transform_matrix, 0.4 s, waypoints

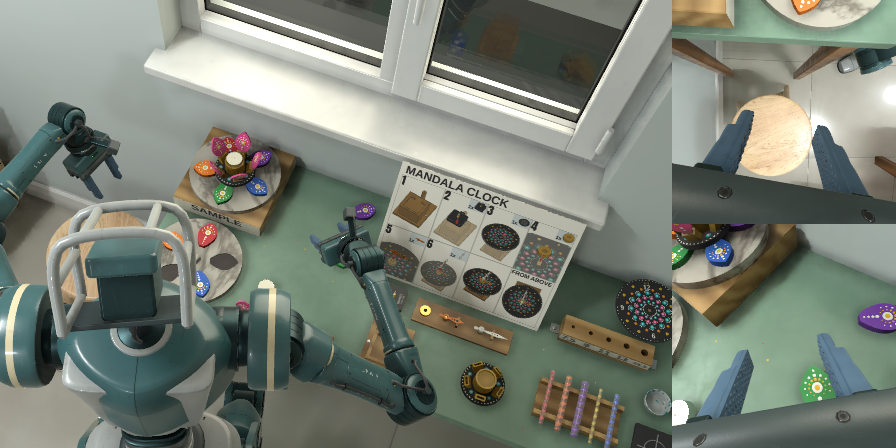R 421 -334 103, 67 35 -66, 47 -88 0, 62. L 533 182 118, -18 -27 -95, -84 54 1, 56. Base. Camera -497 -234 1759, 49 -6 -87, -1 -100 7
right matrix: 0.583 0.466 0.665 0.421 0.308 -0.885 0.350 -0.334 0.752 0.001 -0.660 0.103; gripper: 0.062
left matrix: -0.505 -0.844 -0.182 0.533 -0.801 0.536 -0.266 0.182 0.322 0.011 -0.947 0.118; gripper: 0.056
base: 0.000 0.000 0.000

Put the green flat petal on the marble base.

right matrix: 0.575 0.488 0.657 0.412 0.322 -0.873 0.367 -0.362 0.753 0.001 -0.658 0.054
left matrix: -0.505 -0.844 -0.182 0.533 -0.801 0.536 -0.265 0.182 0.321 0.012 -0.947 0.118
